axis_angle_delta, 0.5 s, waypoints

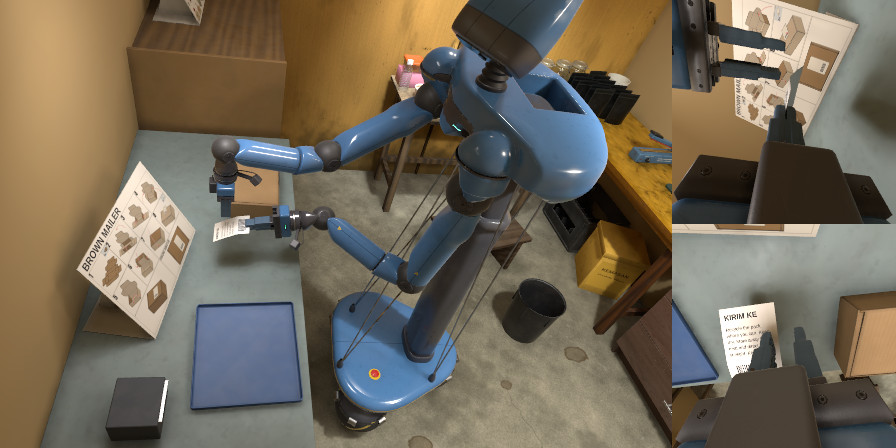R 682 -10 972, 0 0 -100, 10 -99 0, 25. L 607 34 959, 99 6 -16, -16 -1 -99, 0. Base. Camera 566 1061 1983, -15 -71 -69, -99 6 16

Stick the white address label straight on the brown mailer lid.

right position: 0.0 0.0 0.0
left position: -1.1 -5.3 -0.3; rotation: 0.11 -0.91 0.39 4.2; gripper: 0.4
base: 0.0 0.0 0.0
